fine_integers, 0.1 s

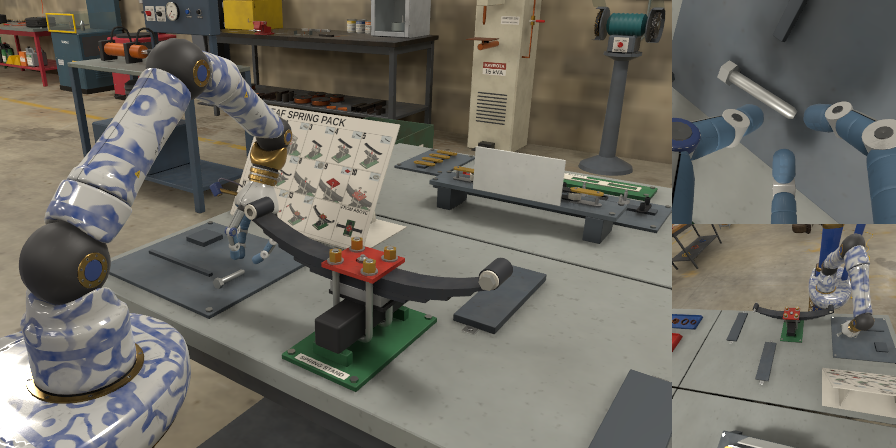R 483 110 913, -42 0 -91, 91 0 -42, 34, tips 0 -25 147, 21 12 147, -22 12 147. Base. Camera -306 -750 1441, 73 57 -38, 61 -79 -2
48333,10960,91279,-19837,-19855,4349,3391,0,-2517,14668,2140,1246,14703,-2160,1245,14670,0,0,0

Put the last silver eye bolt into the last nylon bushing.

47309,10992,91960,-20822,-20840,2750,3391,0,-2596,14692,2229,1291,14692,-2218,1266,14667,-5,1,0
